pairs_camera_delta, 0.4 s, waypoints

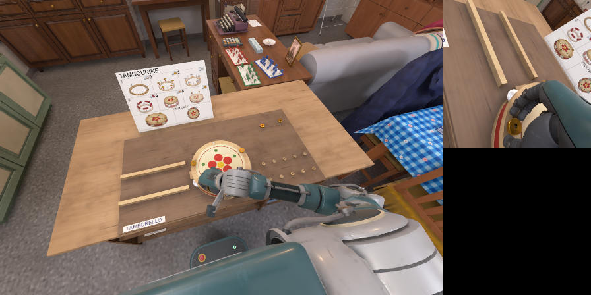R -45 164 658, 2 54 84, -81 -49 33, 29, tips 15 25 124, 23 68 125, 6 69 125, -10 43 60, -21 39 55. Base. Camera 722, 0 -54 -84

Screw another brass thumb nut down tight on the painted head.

position x=-1 y=-1 z=+0 rotation rx=-0.8 ry=-26.5 rz=-40.6 grip=+1 thumb thumb_x=+0 thumb_y=+0 thumb_z=+0 index index_x=+0 index_y=+0 index_z=+0 middle middle_x=+0 middle_y=+0 middle_z=+0 ring ring_x=+0 ring_y=-2 ring_z=+5 little little_x=+1 little_y=-1 little_z=+3 | base forward=+0 left=+0 turn_left=+0.0
